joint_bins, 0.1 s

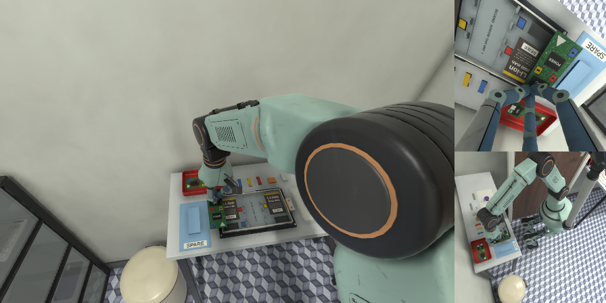R joints -32 25 89 -8 57 -68, 443 278 853, 0 0 -100, -24 97 0, 1, tips 0 -8 146, 8 3 146, -9 4 146. Torso joints 134. Base. Camera 69 217 1390, 73 6 -68, 8 -100 0

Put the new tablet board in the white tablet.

137 125 132 130 126 118 0 128 128 128 127 127 127 129 127 127 128 128 128 128
